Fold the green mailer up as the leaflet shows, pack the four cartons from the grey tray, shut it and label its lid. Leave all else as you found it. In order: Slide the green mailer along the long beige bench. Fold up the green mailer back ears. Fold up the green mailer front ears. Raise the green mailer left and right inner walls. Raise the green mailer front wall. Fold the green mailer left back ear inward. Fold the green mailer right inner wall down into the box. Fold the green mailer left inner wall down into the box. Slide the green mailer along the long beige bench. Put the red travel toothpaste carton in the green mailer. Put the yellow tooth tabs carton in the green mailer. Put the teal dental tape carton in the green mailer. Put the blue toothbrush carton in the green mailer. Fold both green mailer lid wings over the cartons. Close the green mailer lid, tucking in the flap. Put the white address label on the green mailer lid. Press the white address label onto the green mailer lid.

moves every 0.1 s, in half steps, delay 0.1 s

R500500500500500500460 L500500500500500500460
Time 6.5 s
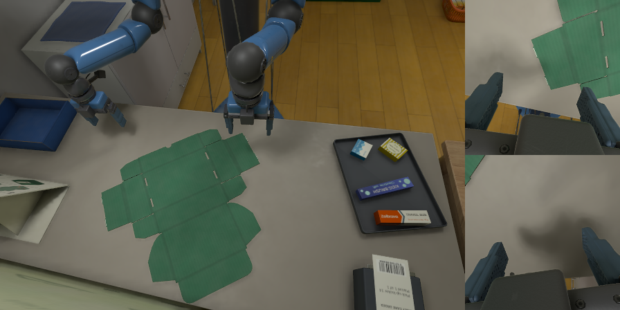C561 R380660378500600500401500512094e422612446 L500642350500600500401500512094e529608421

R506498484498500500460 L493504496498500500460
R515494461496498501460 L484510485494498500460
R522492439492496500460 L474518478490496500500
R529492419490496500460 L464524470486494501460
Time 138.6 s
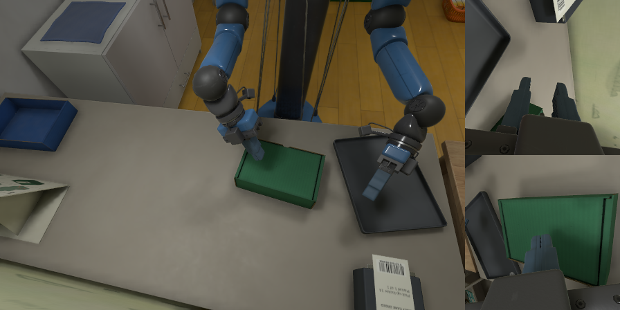C561 R506644331546581465418554519000e491611429 L572653300450552431456416468030e600616422

R489496509509508491500 L522504434505480531500
L523504436505480531500
R500500500500500500500 L523504444503482527500
L517504456502486520500
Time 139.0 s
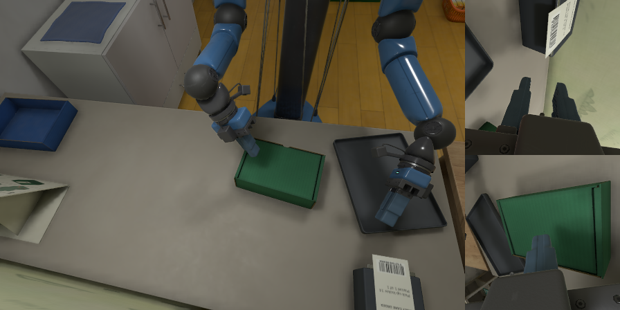C561 R504644333549581467423558527000e490611430 L577654286450543425483410460030e601614410

L511502475501492512500
hold
R500500502 L500498500
hold
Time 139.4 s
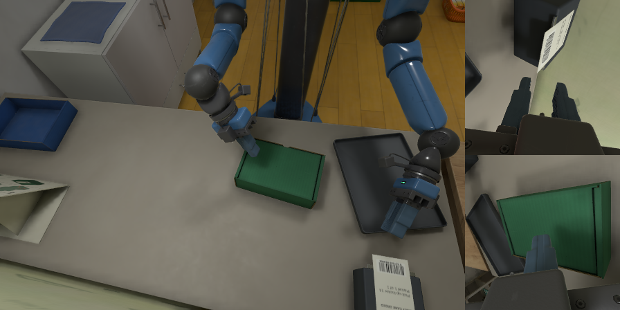C561 R504644333548581467423557527000e490611430 L579654281450539423492409459030e602612404

hold
hold
L499518474
L496534447500498500500
L494532443
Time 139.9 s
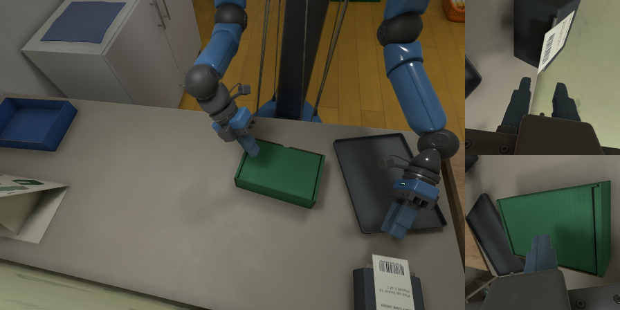C561 R504644333548581466423557527000e490611430 L579656279450539423492409459030e602611401

L492522451502500500479
L492510461
L495502471
L496498483
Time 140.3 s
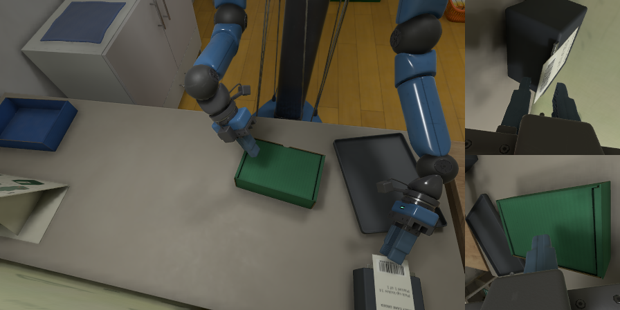C561 R504644333548581467423557527000e490611430 L577661267450540423492409458030e602603385

L497496492
L500498496
hold
hold
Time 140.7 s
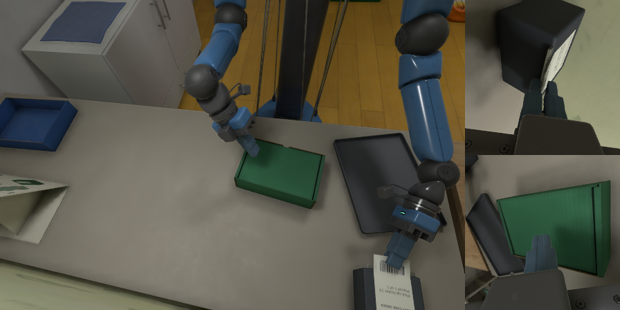C561 R504644333548581467423557527000e490611430 L577661265451540423492409458007e602601381

hold
hold
hold
L500498500500500500497
hold
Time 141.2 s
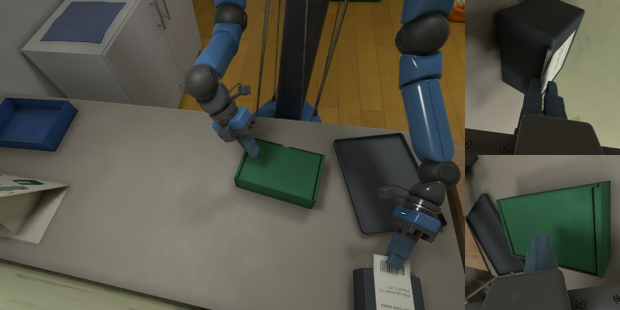C561 R504644333548581467423557527000e490611430 L577661265451540423492409458007e602601381

L498496498
L500496500
L500500502
hold
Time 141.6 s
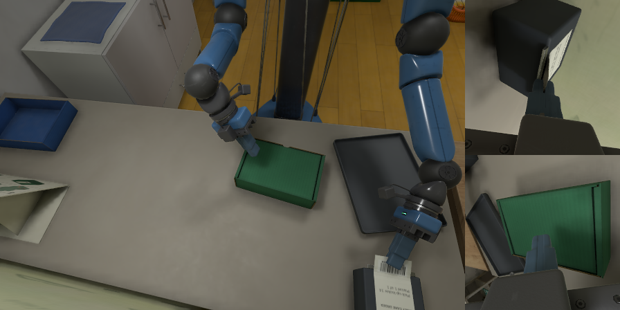C561 R504644333548581467423557527000e490611430 L577660264451540423492409459000e602601381

hold
hold
L500498502
L500496502
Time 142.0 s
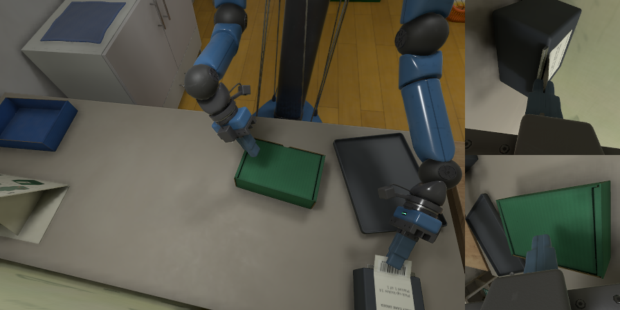C561 R504644333548581467423557527000e490611430 L577660264451540423492409459000e602601382

L500484504
L501472506
L502458518
L505440527
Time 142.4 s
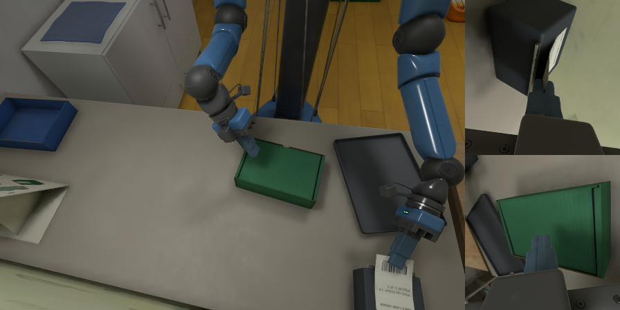C561 R504644333549581467423557527000e490611430 L577657265451540423492410458000e602603384

L500436538
L489442547
L463466560500504500500
L441488572498506500500
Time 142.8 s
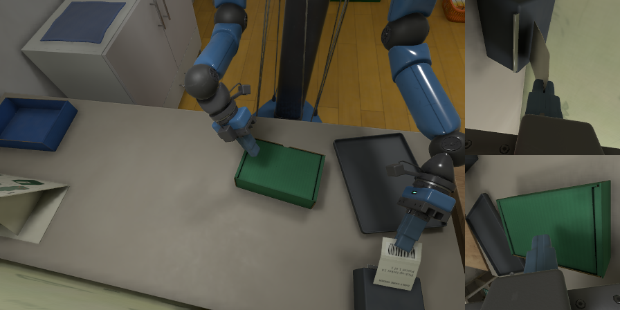C561 R504644333549581467423557527000e490611430 L576644273451540423492410458000e601610398

L433500579498506500500
L430502581500506500500
L431504579500506502500
L431504579500506502500
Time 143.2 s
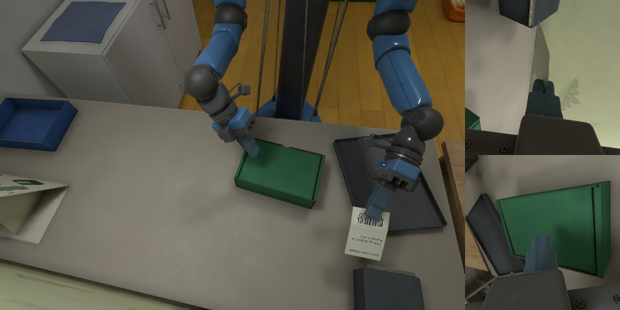C561 R504644333549581467423557527000e490611430 L564643288448540424490410459000e599615414

L431504577500506500500
L431506579500506500500
L431506579500506500500
L431504579500506502500
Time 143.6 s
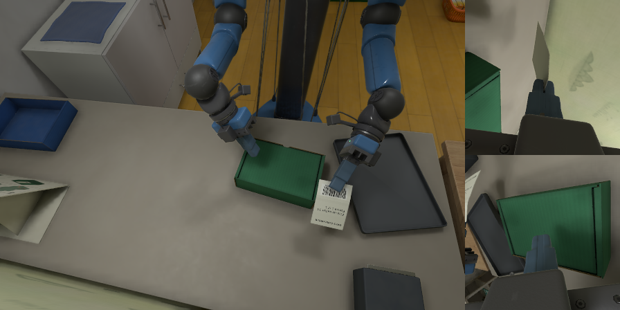C561 R504644333548581467423557527000e490611430 L549644305445540427489410459000e599617428

L431504577498506502500
L433504579498506500500
L433504579500506500500
L433504575502506500500
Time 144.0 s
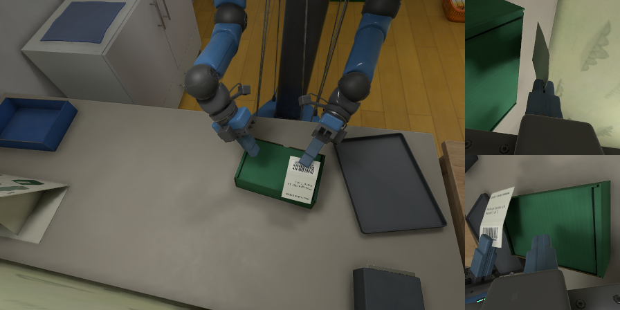C561 R504644333548581467423557527000e490611430 L531645325442540429487409460000e603616438

L442502564500506500500
L456502549
L477502528
L493500509
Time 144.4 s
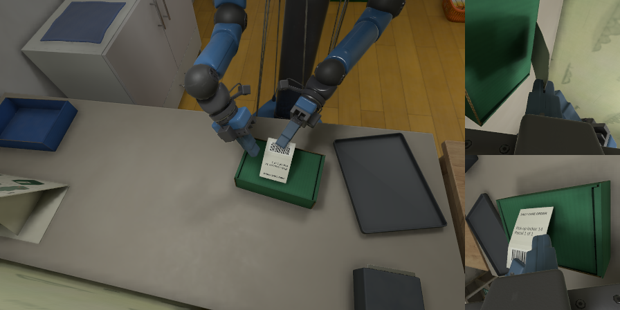C561 R504644333548581467423557527000e490611430 L519646339440540431485409461000e607616440

L500500502502502502500
L500500500
hold
R502500500 L500504500
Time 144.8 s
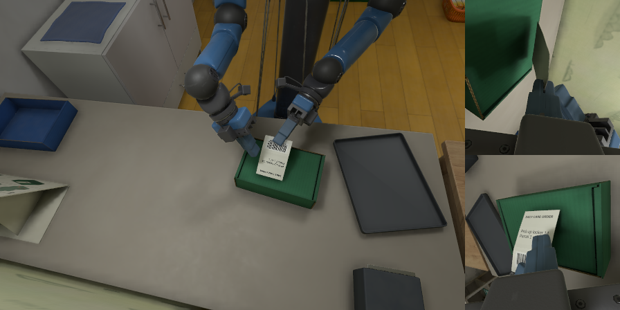C561 R504644333548581467423557527000e490611430 L518646341439540432486409460000e607616440

R505506494500502500500 L500522500
R509512491 L500540502
R521524488500502500500 L501544506
R534536486 L503540508
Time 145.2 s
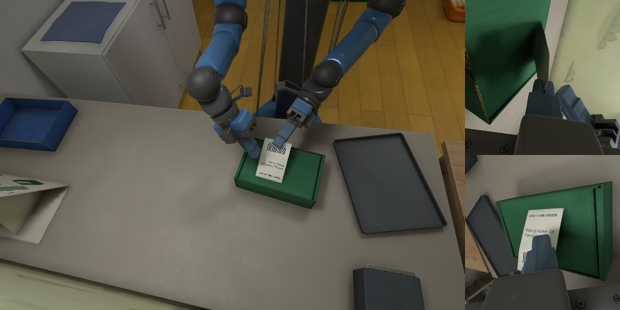C561 R505645332548581466423557527000e490611429 L518651341439540432486409460000e607616440

R540542486 L503534508
R540542486 L503528506
R529540491 L502520502
R517538494 L500510500
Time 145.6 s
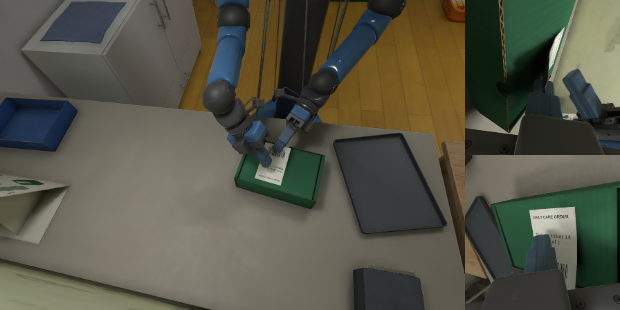C561 R513654329548581466423557528000e493611428 L518658342439540432486409460000e607616440

R506530497
R500524500 L500500500500500498512
R500518502
R500518500
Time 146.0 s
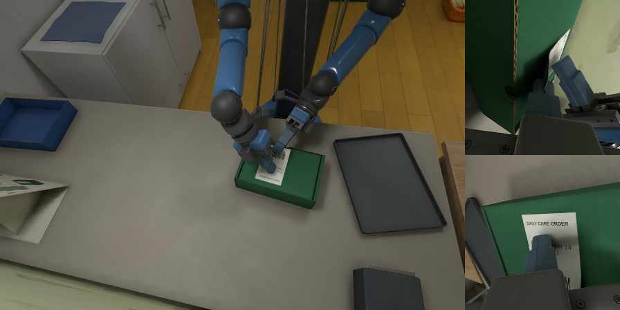C561 R515661328548581466423557528000e493610428 L519660342439540432486409460000e606616440

R500518500 L500494500
L500492502
L503494506
L505496509
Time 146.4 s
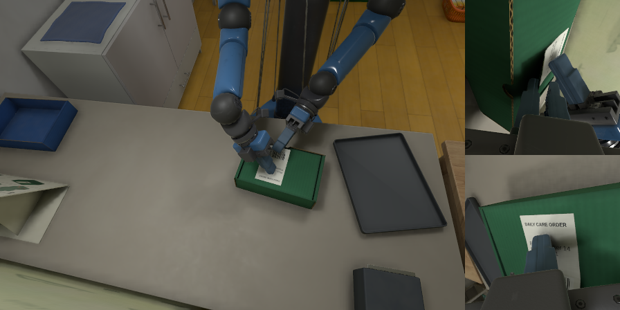C561 R515662328549580466423558527000e493610427 L518659343439540432485410460012e606616440

L506500517
L507500523500500500497
L509500525
R500512500 L509498525502500500500
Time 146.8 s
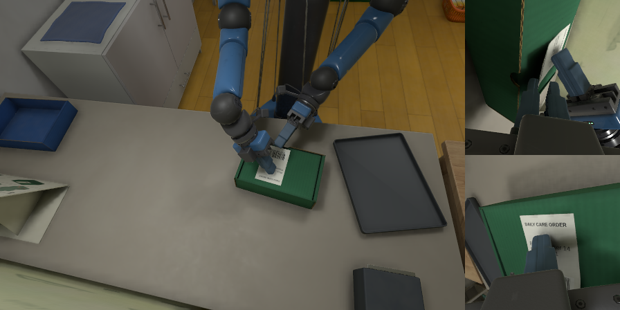C561 R515662328549580466423558527000e493610427 L520658347439540432485409460012e609616443

R498498500 L507492513515498496497
R497484494 L500492496527498489500
R491482475 L487492470531500490497
R484490460 L481496454529502489500
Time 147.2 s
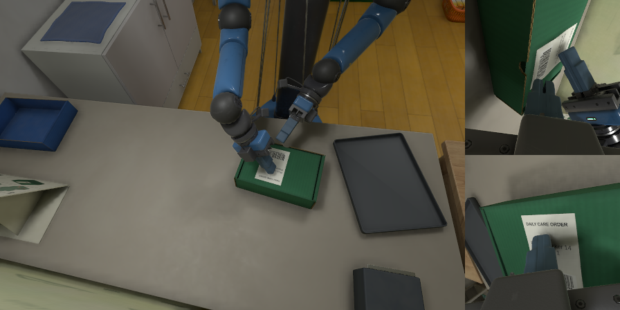C561 R515660327548581466423558528000e493610427 L521657350441549436482415451002e611615444

R488504468 L482508460521502492500
R494514485 L491522475513500495500
R498518496 L497528490
R500516500 L500524500
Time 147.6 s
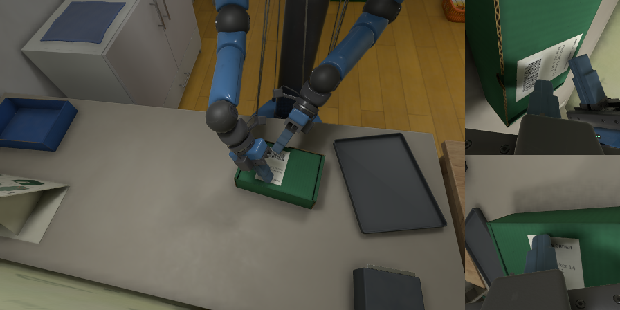C561 R513660321548581466423558528000e492607420 L518658342444562445478425438000e602617435

R500514504 L502516502
R500514504 L502512502
hold
R500514502
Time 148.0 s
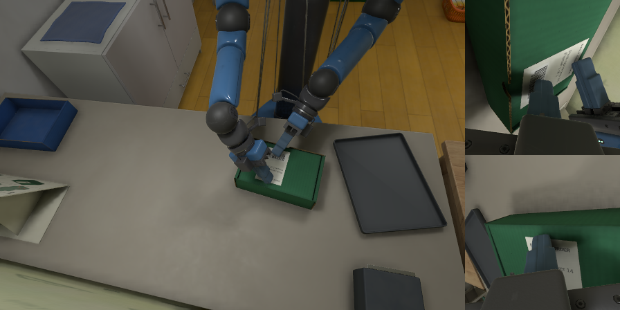C561 R513662321548580465423558527000e492607420 L518661341444562445478425438000e601617434

hold
hold
R498492504 L504488500
R493468509502500502540 L510466501504500498540
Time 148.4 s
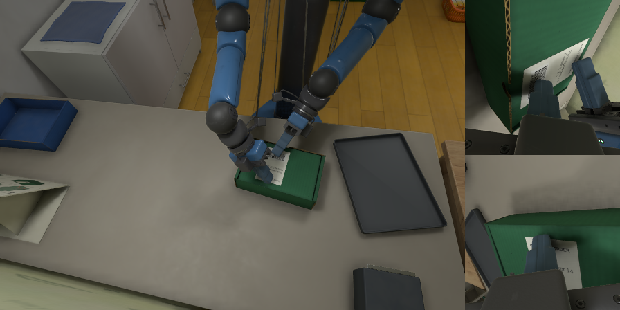C561 R513662321548580465423558527000e492607420 L518661341444562445478425438000e601617434

R476448519500500502540 L532446500502500500540
R458442535500500500540 L556440502500500500540
R450440547500500500540 L566442504500500500540
R450444547500500500540 L566446502500500500540
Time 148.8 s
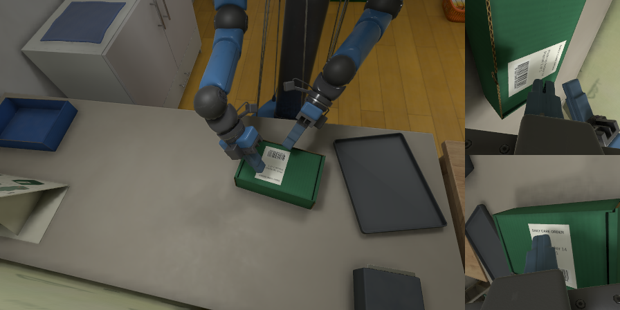C561 R506651326548581466423557528000e490609425 L527650341444563446477426437009e604616439

R455454539500500500540 L560454501500500500540
R462464532502498500540 L548464500500500500539
R478480518502498498540 L529480497
R493494505500500498535
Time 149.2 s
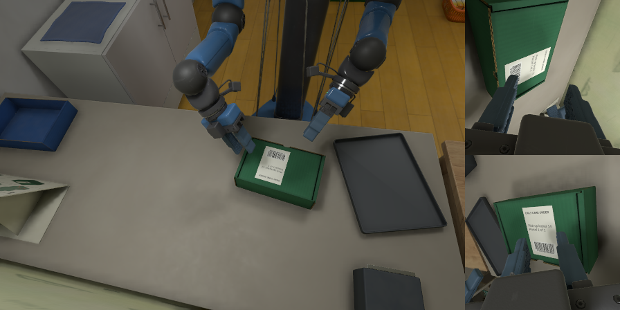C561 R497641335548581466423557528042e488611430 L539641342444563446477426437067e606616445

hold
hold
hold
hold
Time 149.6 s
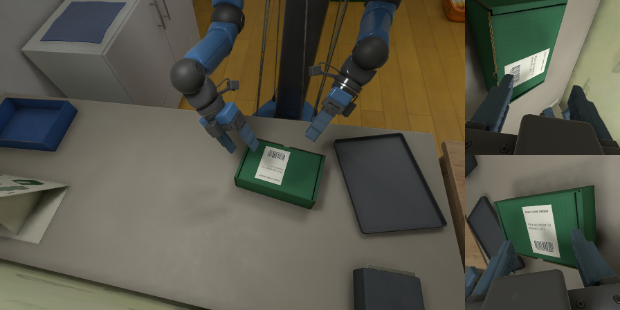C561 R496641335548581466423558528070e488611430 L539640342444563446477426437070e606616445

hold
hold
hold
hold
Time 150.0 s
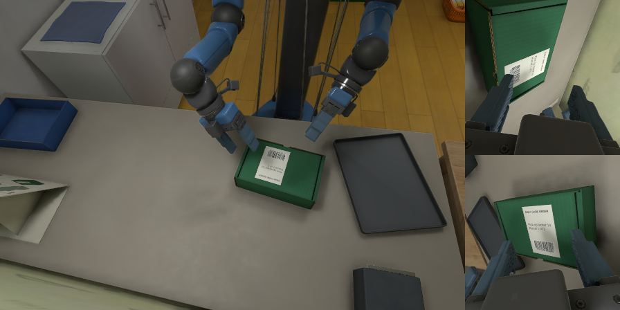C561 R496641335548581466423558528070e488611430 L539641341444563446477426437070e606616445

R500500500
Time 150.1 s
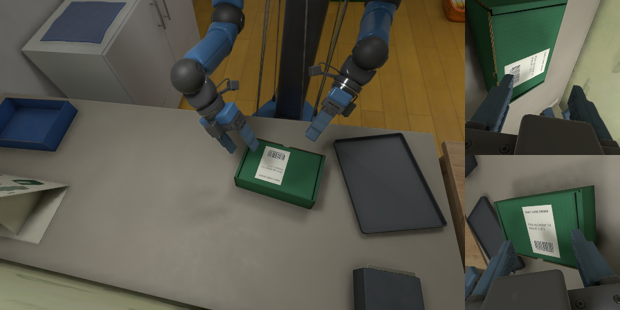C561 R496641335548581466423558528070e488611430 L539641341444563446477426437070e606616445

done
